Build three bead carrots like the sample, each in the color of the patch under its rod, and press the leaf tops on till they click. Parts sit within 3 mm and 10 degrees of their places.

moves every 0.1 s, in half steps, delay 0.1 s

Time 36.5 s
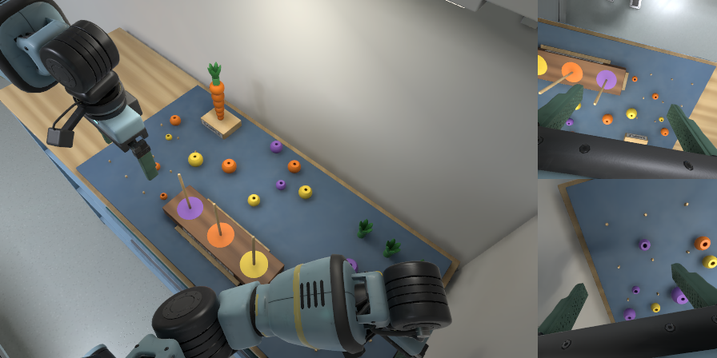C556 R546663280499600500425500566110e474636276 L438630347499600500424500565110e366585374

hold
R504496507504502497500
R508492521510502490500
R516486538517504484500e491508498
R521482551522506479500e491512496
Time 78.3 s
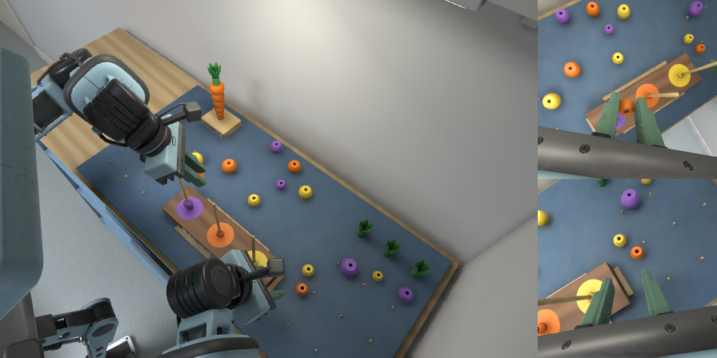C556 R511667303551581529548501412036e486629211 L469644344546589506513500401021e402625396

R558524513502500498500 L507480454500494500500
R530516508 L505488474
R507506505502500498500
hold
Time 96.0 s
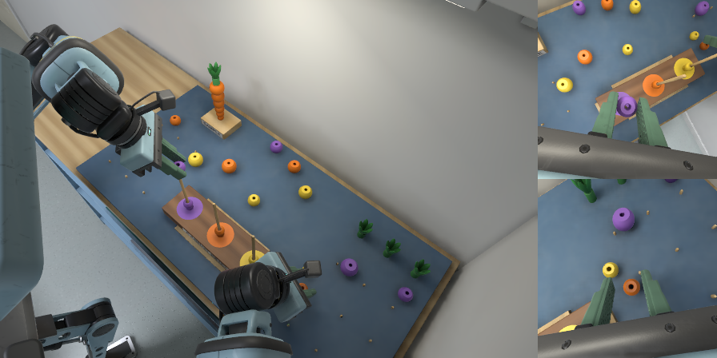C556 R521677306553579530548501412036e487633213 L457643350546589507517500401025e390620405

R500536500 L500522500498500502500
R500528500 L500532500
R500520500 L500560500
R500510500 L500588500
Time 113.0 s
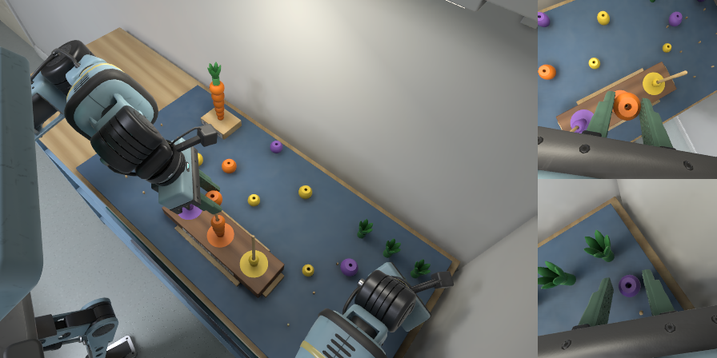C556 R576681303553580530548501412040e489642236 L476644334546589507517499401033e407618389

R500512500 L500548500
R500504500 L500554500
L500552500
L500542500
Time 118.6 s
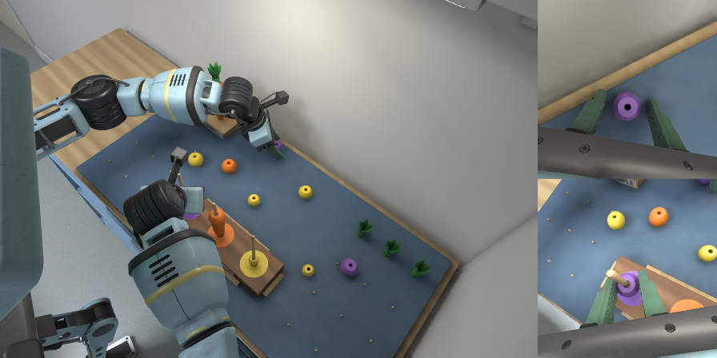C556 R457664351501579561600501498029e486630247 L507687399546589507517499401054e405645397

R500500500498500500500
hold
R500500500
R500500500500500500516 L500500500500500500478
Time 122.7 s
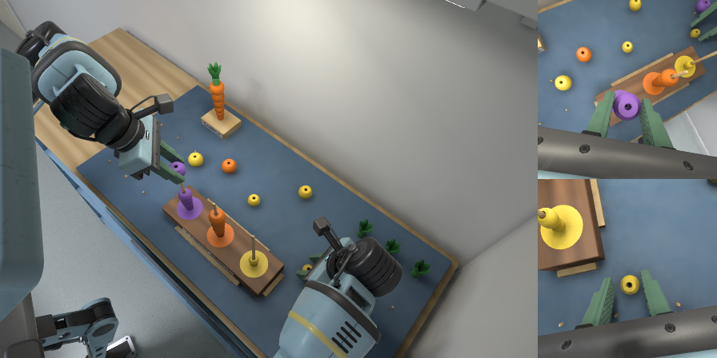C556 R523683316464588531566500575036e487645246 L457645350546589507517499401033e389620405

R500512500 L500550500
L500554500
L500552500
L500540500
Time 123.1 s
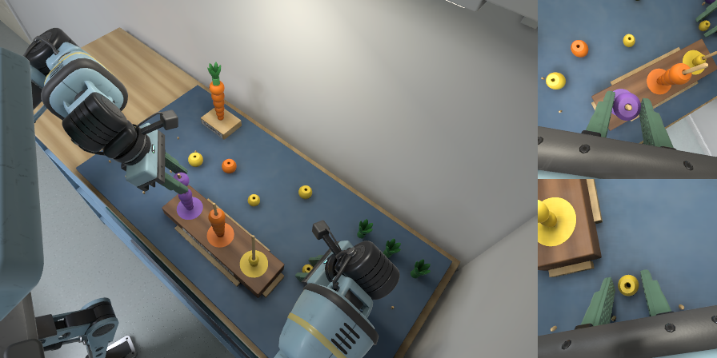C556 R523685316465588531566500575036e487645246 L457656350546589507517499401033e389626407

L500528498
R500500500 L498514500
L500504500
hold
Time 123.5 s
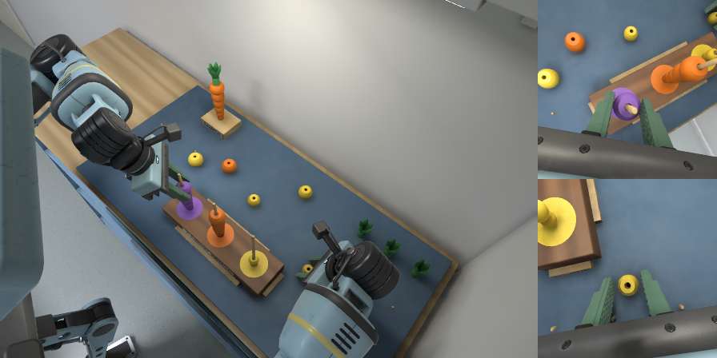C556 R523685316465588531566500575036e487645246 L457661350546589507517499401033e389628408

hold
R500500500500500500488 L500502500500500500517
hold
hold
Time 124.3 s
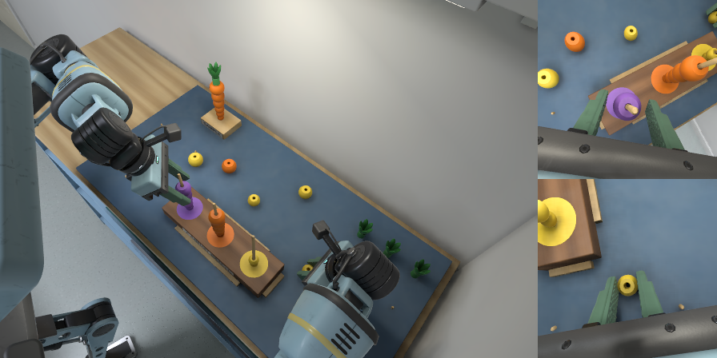C556 R523685315465588531566500575025e487645246 L457661350546589507516499401050e389628408

R486434501 L511452504500518500500
R472420502 L549458510500524500500
R461418500 L581482516500526500500e522502487
R453420501 L596510519500526500500e531514483
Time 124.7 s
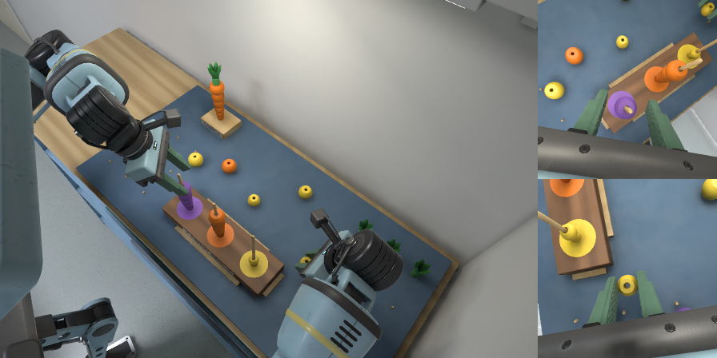C556 R519669316465588531566500575025e487638243 L462651351546589499500499400050e390626406

R449422500 L596534521500526500500
R447422502e500462482 L592552520500528500500
R447422502 L584566520500526500500
R449424500 L575572515500526498500
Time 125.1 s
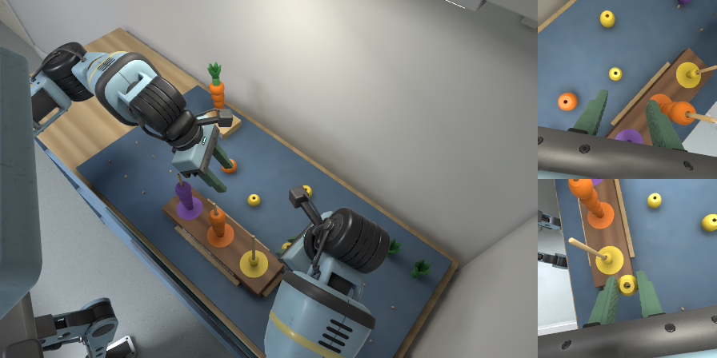C556 R509654316465588531566499575025e487632239 L481658355544589491482499402050e396631403

R457436501 L555568511500522498500
R467450500 L534558507502516498500
R480474502 L517534503502508498500
L504512501
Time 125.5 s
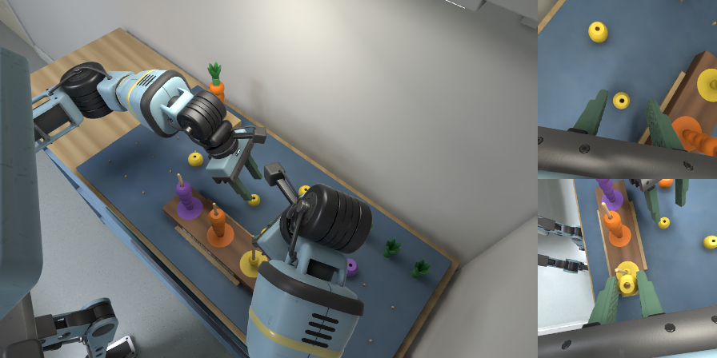C556 R499639316465588531566499575025e486625238 L493673357543589483465499406050e402640399

R500500500 L500502500500500500500
hold
R498500500 L500504500
R482504504 L500520500
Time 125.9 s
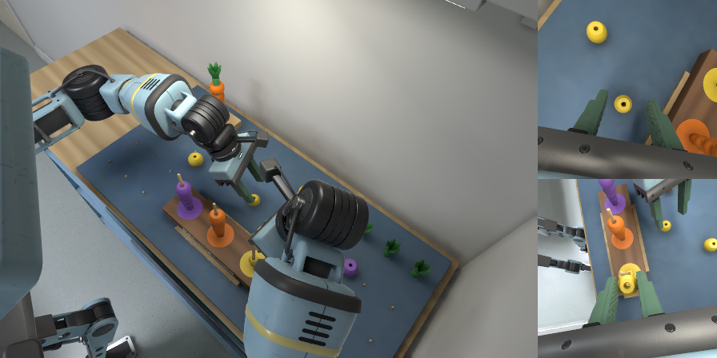C556 R498638316465588531566500575025e486625238 L494673357543589483465499406050e402640400

R469510506 L498538500
R476514505 L498544500
R493514504 L500542500
R500520500 L502534498
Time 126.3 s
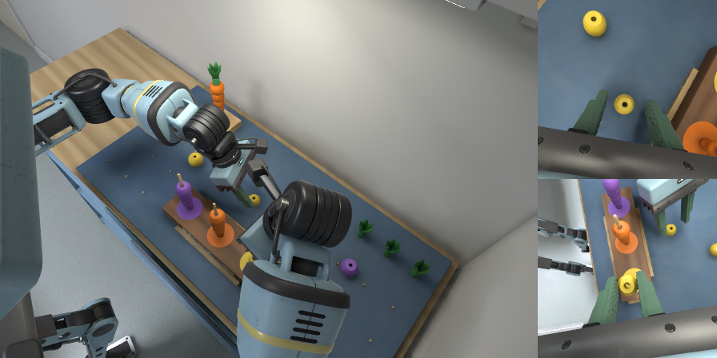C556 R494640317465588531566500575025e487626237 L493680357543589483465499406050e401644400

R500530500 L500528500
R500560500 L500520500
R500588500 L500512500
R502602500e507550476
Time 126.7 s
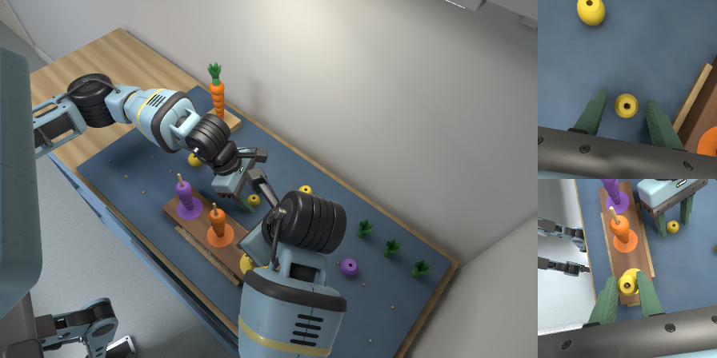C556 R494648317465588531566500575025e488631235 L493686357543589483465499406050e401647400

R502596500e504546479
R500568500e503532487
R500536500 Le498494502
R500516498 L498502500
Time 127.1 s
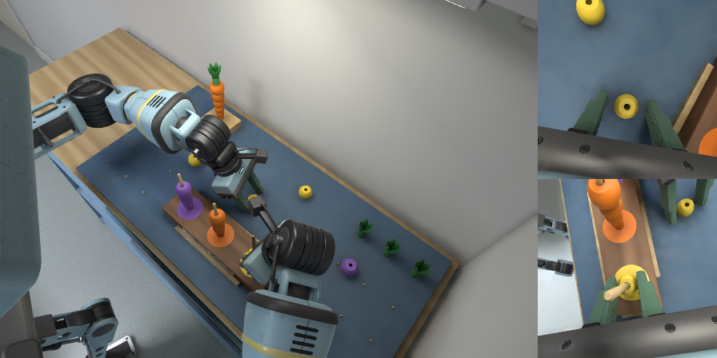C556 R494668317465588531566500575025e489640231 L494687357543589483465499406050e401647400

R500502500
hold
hold
R500498500500500500523 L500500500500500500477
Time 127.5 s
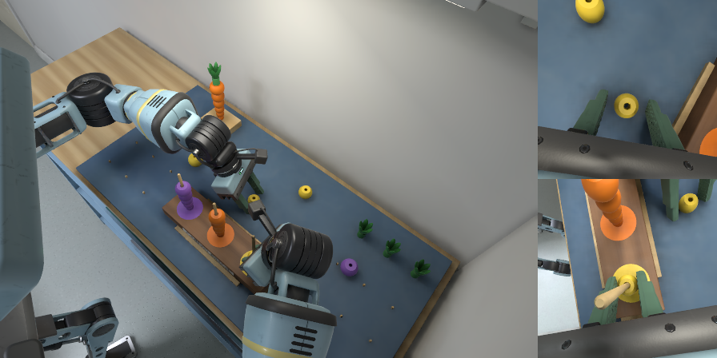C556 R494670317465588531566500575025e489641230 L493687357543589483465499406050e401647401

hold
hold
hold
R504498497500502500500 L500496500
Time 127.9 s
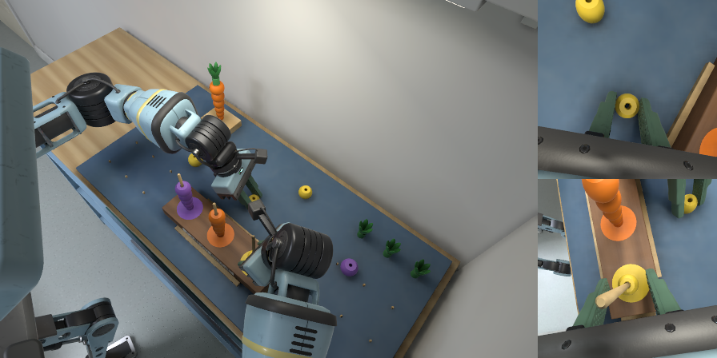C556 R494670317465588531566500575048e489641230 L493687357543589483465499406029e401647401

R516488489502510502500 L500474500500502500500
R533476479503518504500 L501448496500504500500
R556470476505526503500 L500424482500506500500
R578476482505532505500 L499408465500508500500
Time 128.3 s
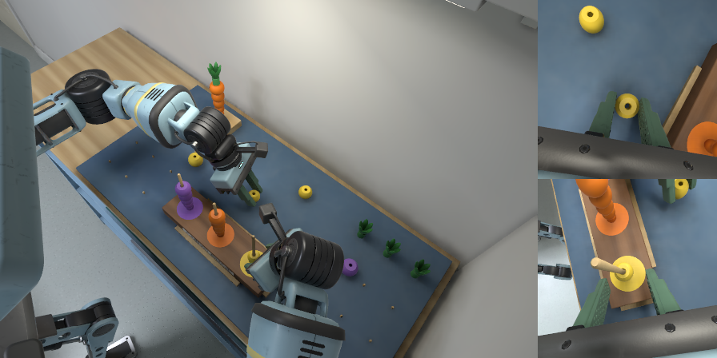C556 R499666314466587536573500569048e489640227 L493680356542589482463499407029e401644400

R593490495505534505500 L498406451500510500500
R598502511507534503500 L498412439500510500500
R601508516507534503500 L498420429500508500500
R601510516507536503500 L496428421500508500500
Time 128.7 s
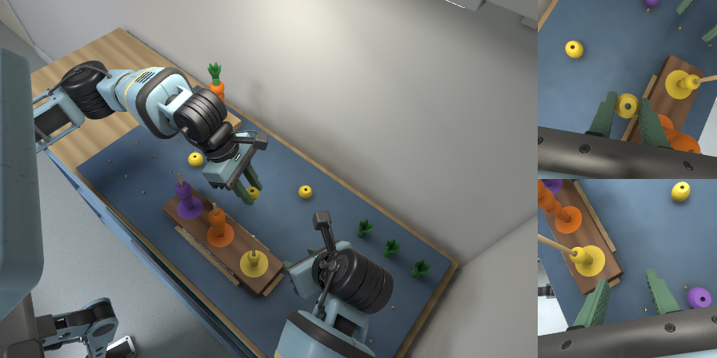C556 R520664314474584548588500547048e489639228 L493659345541589479456499410029e406634395

R599510515508536500500 L495436417500508500500
R597512515508534500500 L498438419500508500500
R578520513506530501500 L498446429500508500500
R553528510504524499500 L497458445500506500500
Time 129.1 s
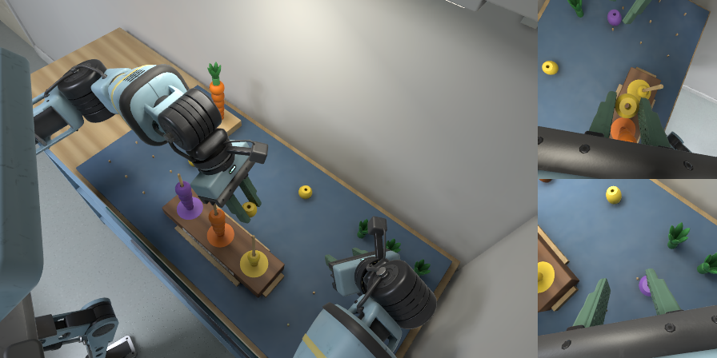C556 R542668317487580559598501521048e488639242 L492644326539589477450499413029e414623382

R529522504502514498500 L498476470
L500492490
hold
L500500500
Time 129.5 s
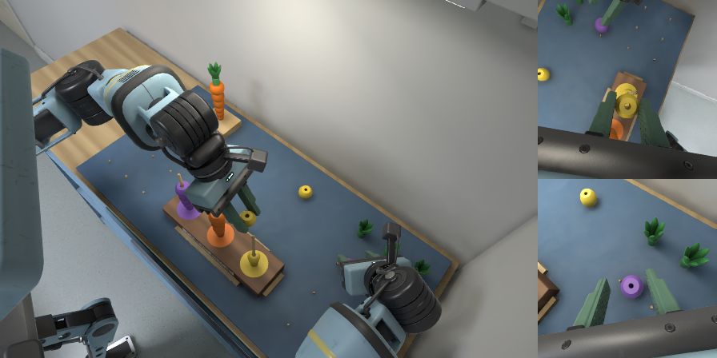C556 R546670317491580560599500515048e488640243 L492640322539589476450499414029e415621379

R500504500 L502500498
R500520502 L509506482
R499538504 L518512466498502500500
R500544502 L517514472
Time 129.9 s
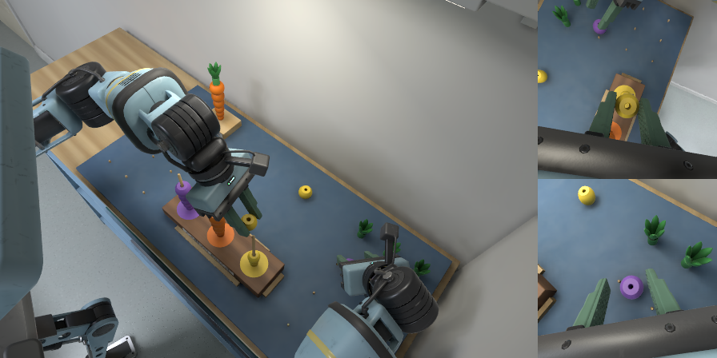C556 R546673318491580560599500515048e488641243 L493641319539589476449499414029e415621378

R502542500502500500500 L508516490500500500500
R498534500 L500520500
R498528500 L498526500
R500520500 L500546500
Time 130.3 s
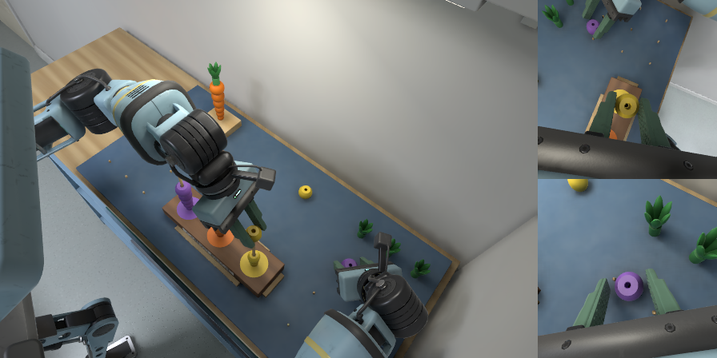C556 R546683318491579560599499515048e488647241 L495646316539589475449498414029e417623376

R500512500 L500570500
R500506500 L500580500
L500576500
R500500500 L500558500
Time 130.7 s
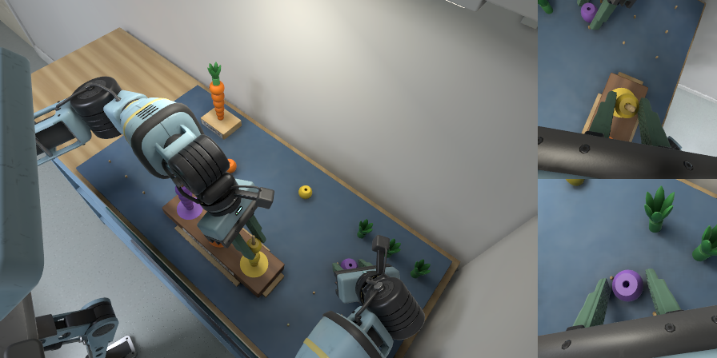C556 R546684318491579560599499515048e488647241 L495660316539589475449499414029e417630379

L498536500
L498516500
L500504500
hold
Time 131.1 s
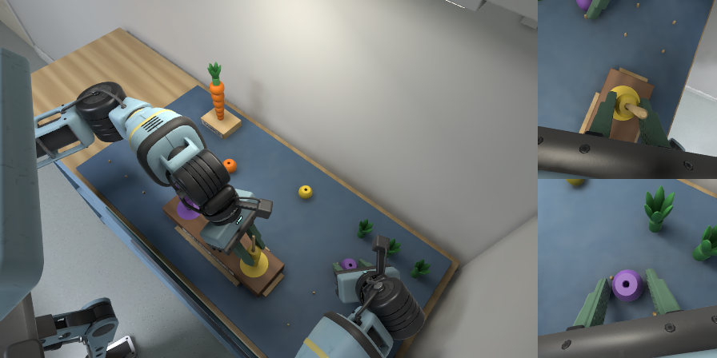C556 R546684318491579560599499515048e488648241 L495667316539589475449498414029e417635380

hold
R500500500500500500487 L500500500500500500529
hold
hold
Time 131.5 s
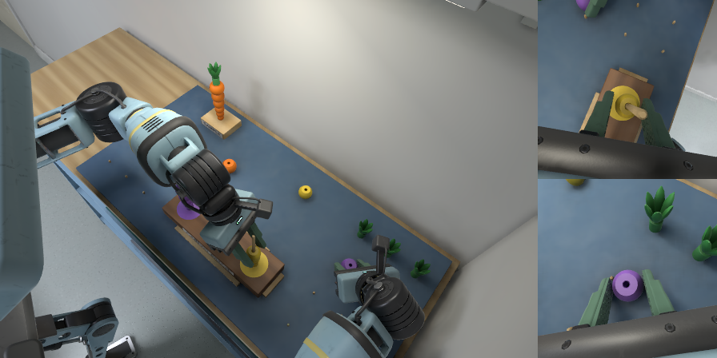C556 R546684318491579560599499515037e488647241 L495667316539589475449498414043e417635380

hold
R500498500 L500498500
R500478500 L493484506500502502500
R498452502 L484464511500504502500
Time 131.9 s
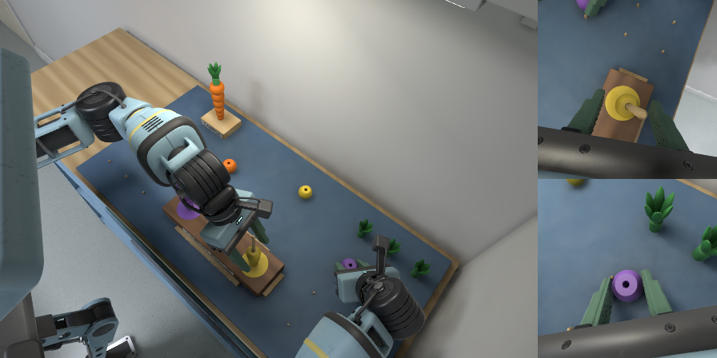C556 R546684318491579560599500515037e488647241 L495667316539589475449498414058e417635380

R477434519 L483446528502508502500
R454428536 L489438545503510504500
R440432547 L502442561503510504500
R433440552 L514452571503510504500
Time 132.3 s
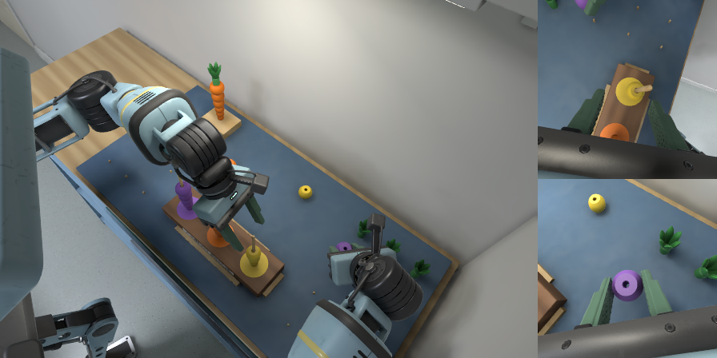C556 R539669323491579560599499515037e488642240 L492655324536590474444499417058e415630383

R427446554 L518460578503510504500
R423450552 L515466583503510504500
R418452547e499472506 L507478586503510504500
R413458544e496472503 L499492588503508504500e482494520
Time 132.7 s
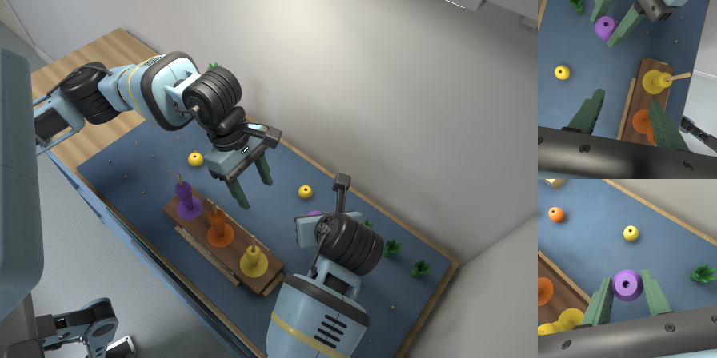C556 R523657335491579560599499515037e488637240 L495646342531591473437498422058e413626384

R408464537500500502500 L487506586503508504500
R402466532 L478520584505510503500
R401474524 L471540577505510503500
R400472520 L465546570503510504500
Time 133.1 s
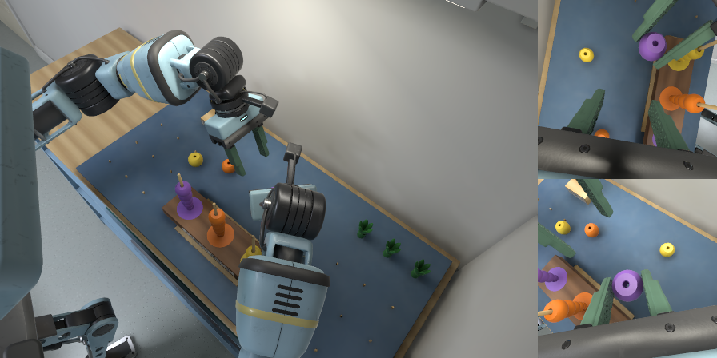C556 R502649343491579560599500515037e487632240 L492649360527593473432498427058e408626390

R400470512 L460552563503510504500
R399470504 L458556555503510504500
R398468498 L457562551505510503500
R401470494 L459564549505508503500
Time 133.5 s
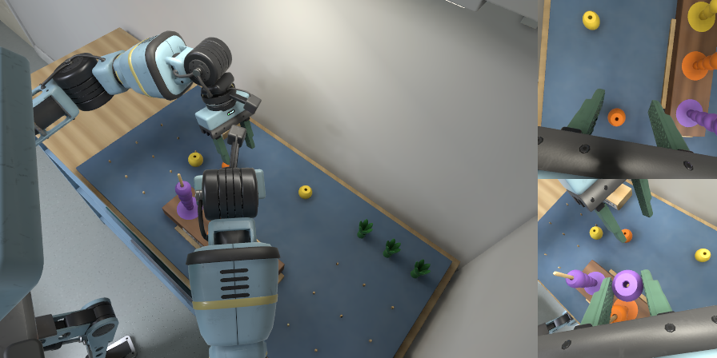C556 R480643345491579561599500515037e486627240 L483661374522594473426498432058e400634401

R415474493e492468500 L469558539503508504500
R434480495 L478548525
R463488497 L490530510500504502500
R487496498
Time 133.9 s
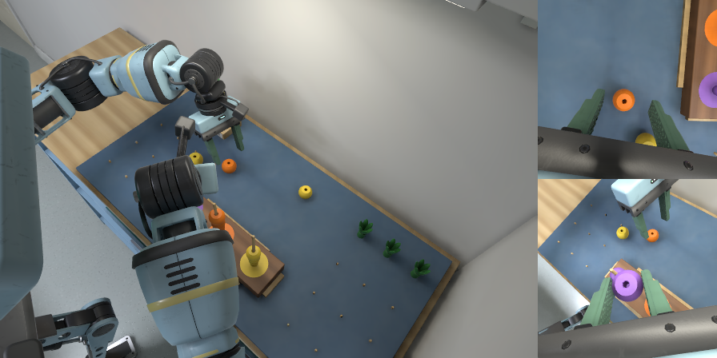C556 R462637344491579561599500515037e485620241 L476673381519595474423498436058e392641407

hold
hold
hold
hold
R479502527 L500520502
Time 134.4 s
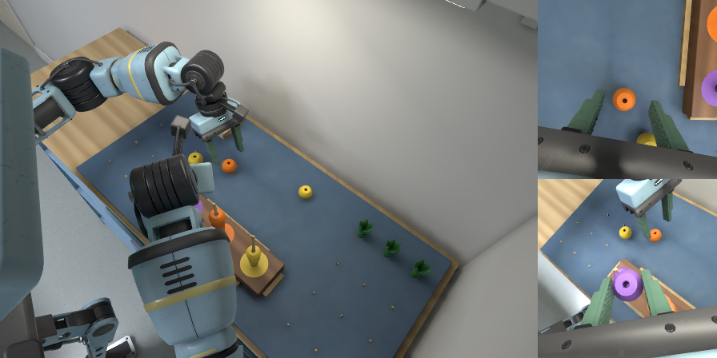C556 R462637344490579561599500515037e485620241 L476673381519595474423498437058e393641407

R461504549 L498540502502500500500
R469506539 L496546503
R491506514 L498540500
R500510500 L502534498
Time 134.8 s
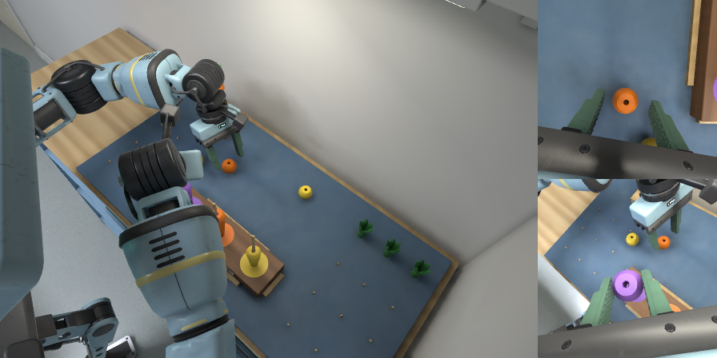C556 R456638351490579560599500515037e483619248 L476680382519595475423498437058e392644408

R502514498 L502528498
R500520500 L500520502
R498526500 L498512502
R500538500
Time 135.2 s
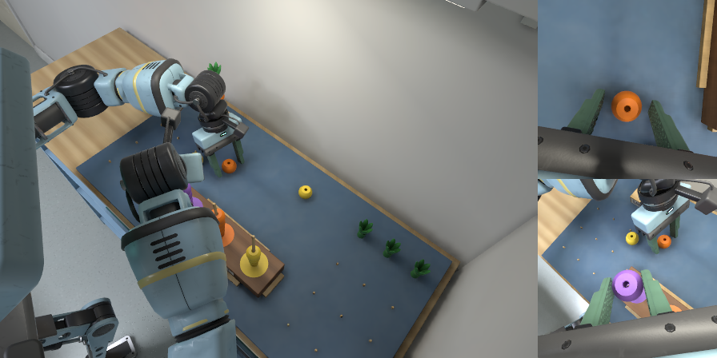C556 R456641351490579561599500515037e483620248 L476686381519595475423498437058e391648408

R500546498
R500538500
R500526500 L500500500
R500514500
